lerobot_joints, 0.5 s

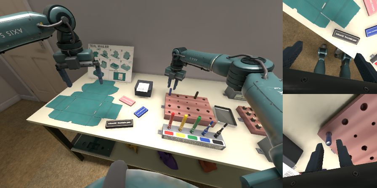R joints 93 31 -104 47 -79 83 -115, 618 -312 120, 0 1 -100, -76 -65 0, 28. L joints 108 30 -92 83 -75 99 -126, 506 139 281, 0 0 -100, 0 -100 0, 110. Torso joints 336. Base. Camera 113 -16 514, 76 -14 -64, -19 -98 0
{"right_j1.pos": 93.3, "right_j2.pos": 31.1, "right_j3.pos": -104.4, "right_j4.pos": 47.4, "right_j5.pos": -78.9, "right_j6.pos": 82.7, "right_j7.pos": -115.1, "right_grip.pos": 25, "left_j1.pos": 107.9, "left_j2.pos": 29.8, "left_j3.pos": -91.7, "left_j4.pos": 82.7, "left_j5.pos": -75.5, "left_j6.pos": 99.1, "left_j7.pos": -126.2, "left_grip.pos": 100, "t1.pos": 336.1, "forward.pos": 0.0, "left.pos": 0.0, "turn_left.pos": 0.0}

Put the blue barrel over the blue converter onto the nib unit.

{"right_j1.pos": 88.6, "right_j2.pos": 30.0, "right_j3.pos": -104.4, "right_j4.pos": 45.0, "right_j5.pos": -79.8, "right_j6.pos": 78.3, "right_j7.pos": -118.0, "right_grip.pos": 25, "left_j1.pos": 107.9, "left_j2.pos": 29.8, "left_j3.pos": -91.7, "left_j4.pos": 82.7, "left_j5.pos": -75.4, "left_j6.pos": 99.1, "left_j7.pos": -126.2, "left_grip.pos": 100, "t1.pos": 336.2, "forward.pos": -0.1, "left.pos": -0.1, "turn_left.pos": 0.0}
